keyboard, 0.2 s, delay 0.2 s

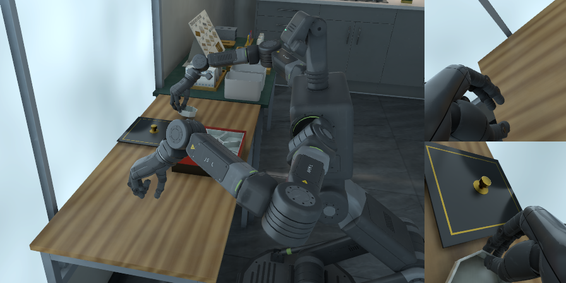R -125 742 1624, -4 100 -3, -85 -5 -52, 0, tips 15 39 124, 24 51 126, 6 53 125, -10 41 59, -21 41 54. L -148 630 849, 0 100 0, 98 0 -21, 23, tips 16 -28 125, 24 -66 125, 6 -66 125, -10 -41 66, -21 -39 59. Base. Camera 797, 1 49 87, 100 -2 0

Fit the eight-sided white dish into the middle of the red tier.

R> d11 r21 s39 i1 e5 l1 ring -1 1 -1 little 0 0 -1 L> x1
